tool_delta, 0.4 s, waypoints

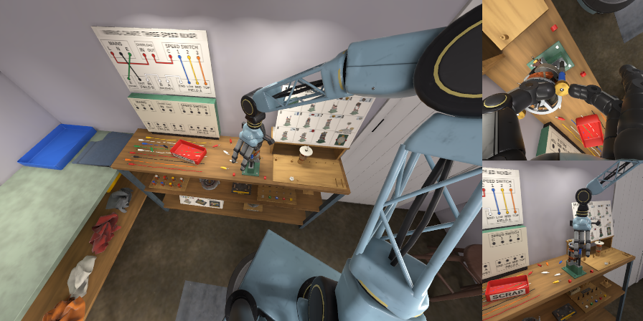R 52 618 495, 0 100 -1, -70 0 -72, 19, tips 0 -23 157, 30 98 175, 0 19 160, -30 95 176. Camera 805, 0 81 58, 100 0 0

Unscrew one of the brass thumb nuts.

R500500501500500500512t500493500i500501500m500506500r500500500
